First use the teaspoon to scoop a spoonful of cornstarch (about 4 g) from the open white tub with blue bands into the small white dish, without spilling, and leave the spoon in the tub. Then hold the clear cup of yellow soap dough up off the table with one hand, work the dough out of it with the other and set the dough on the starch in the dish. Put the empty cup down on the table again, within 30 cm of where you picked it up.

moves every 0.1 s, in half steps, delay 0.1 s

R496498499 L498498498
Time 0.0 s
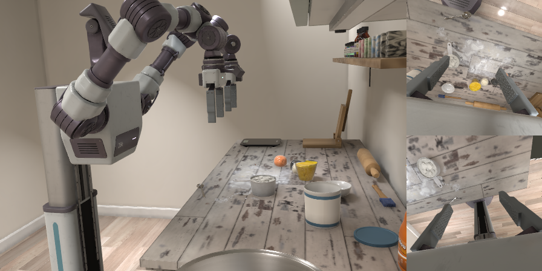C510 R506540547500600500475500403104e463467504 L522542624500600500525500597104e480466668

hold
L497498505
R498500498 L496496513500502498500
L498494521499504496500
L500492531499506494500e483498519
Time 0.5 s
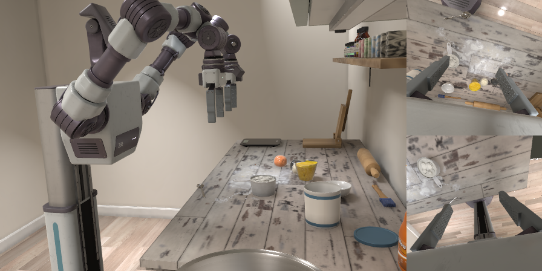C510 R506540547500600500475500403104e463467504 L522541626500600500526500596104e478466671

L499490539497508494500e476498525
L497490547497510494500e471500532
L496492554497512494500e468506536
L495492560497514493500e463508541
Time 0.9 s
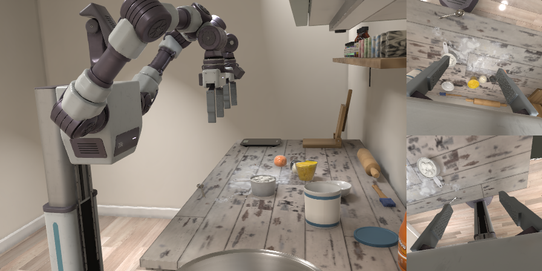C510 R506540547500600500475500403104e463467504 L523540635504600498532501595104e472466678

L492496565495516493500e458514548
L486500568494518491500e455518553
L483508570492522491500e452526558
L480514567492524491500e452532558
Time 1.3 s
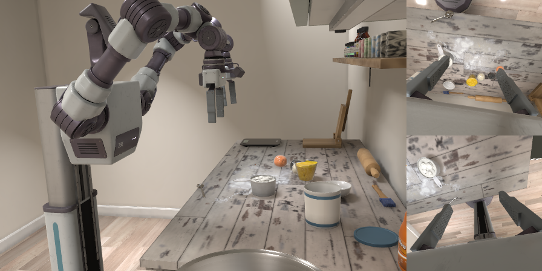C510 R506540547500600500475500403104e463467504 L521540646508599493542503591104e464469686

L479522563490528492500e454540557
L478530555490532490500e456548557
L474540548488536490500e458558559
L472548538488542488500e466568555
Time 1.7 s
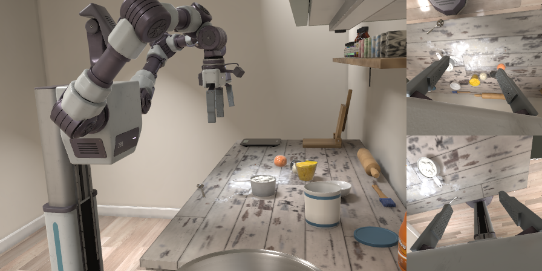C510 R506540548500600500475500403104e463467504 L517545661513598482562506578104e451481702

L474556525485546486500e471578552
L477564508485552484500e480584546
L480568490485556484500e491586540
L483570473484560481500e504590532
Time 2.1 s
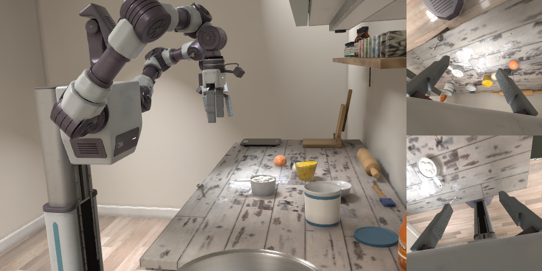C510 R506540548500600500475500403104e463467504 L513557665514593467585506552104e446498712

L485568454486564478500e515592526
L489566439485570474500e528594517
L488560425485574472500e540590507
L490554412486580468500e553586500
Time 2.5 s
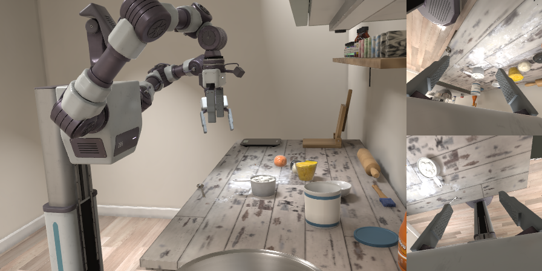C510 R506540547500600500475500403104e463467504 L511571655509587451600494508104e450516716

L490546404487582464500e563574488
L489538398489582461500e570568481
L485530399491584461500e576558474
Re501500504 L482524402492586459500e583538464
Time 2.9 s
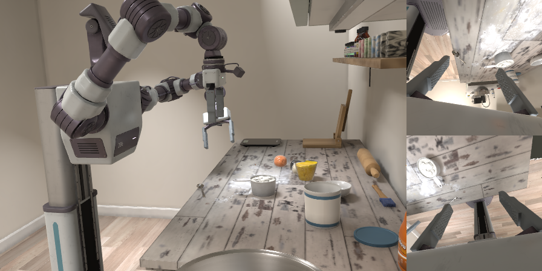C510 R506540547500600500475500403104e463467504 L509581636498581441584469455104e464530713

L481518408494588458500e584518458
L478518417498588458500e587502453
L477518429500586457500e581490452
L477516443503584459500e574482450
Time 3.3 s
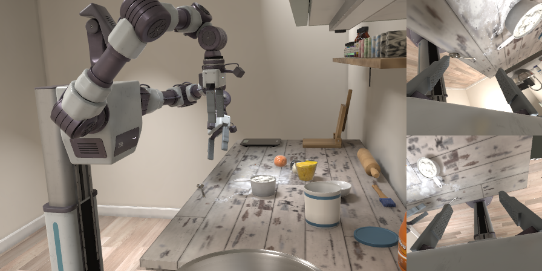C510 R506540547500600500475500403104e463467504 L506585618486582444530450419104e480532704

L480514457505584460500e569470446
L482512471509580462500e563460448
L489512484511576463500e553450447
L493510493514572467500e547444447
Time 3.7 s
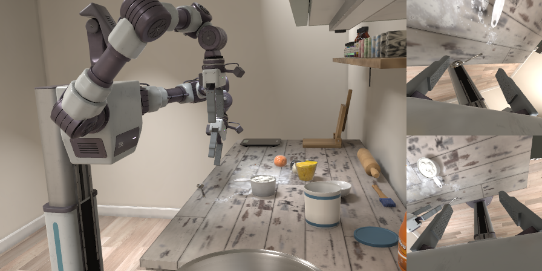C510 R506540547500600500475500403104e463467504 L503589610481589458467454418104e493524694

L497506505515570471500e539442446
L500502512517566472500e532440451
L506500519518560476500e523438457
L509498525518554478500e516438454
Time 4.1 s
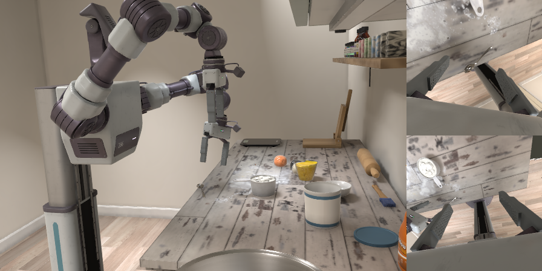C510 R506540547500600500475500403104e463467504 L503590611484596477424473440104e499512684

L511494528519548480500e509440462
L511492528517544483500e506446464
L511490528518538487500e504454469
L511488528516532489500e499454472
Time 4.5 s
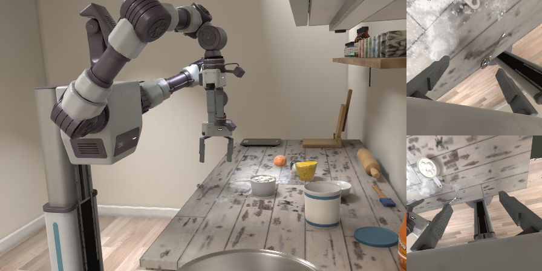C510 R506540547500600500475500403104e463467504 L506589617492599494406490467104e500500677

L511488524515526491500e498462476
L510490521513522492500e500472480
L507492517509516494500e499478484
L504492511507510497500
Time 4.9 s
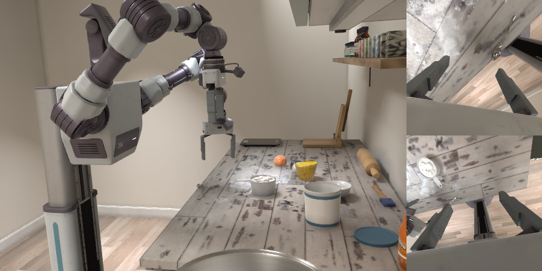C510 R506539547500600500475500403104e463467504 L508588622498600504401499485104e500494674

L501494506504506499500
hold
hold
hold
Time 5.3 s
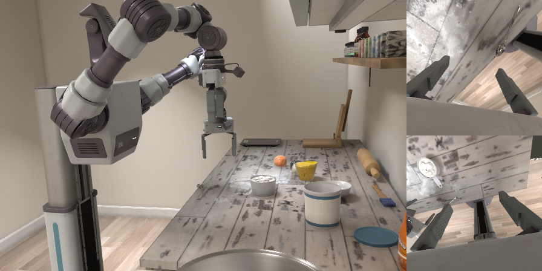C510 R506540547500600500475500403104e463467504 L509587624499600507401499488104e499493673

hold
hold
L493496497
hold
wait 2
